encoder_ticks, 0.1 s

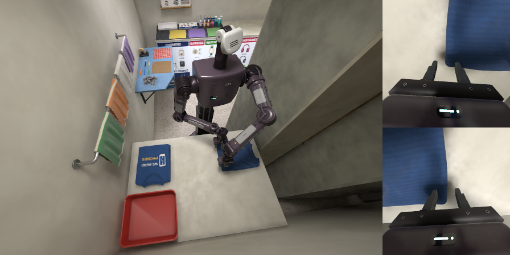R joints -5 12 -52 103 7 -88 53, 297 7 92, 7 -1 -100, -11 -99 0, 44. L joints 81 -2 -130 70 -49 1 -19, 462 -11 92, 5 -1 -100, 11 99 0, 44. Torso joints 915. Base. Camera 727 -319 1212, -51 10 -85, 23 97 -2
1991,2186,1452,3218,2126,1046,2650,44,2973,2021,573,2850,1491,2059,1831,44,915,0,0,2048

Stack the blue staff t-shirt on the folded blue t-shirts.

1957,2173,1492,3204,2113,1101,2625,44,2938,1997,580,2792,1456,2049,1808,44,916,0,0,2048
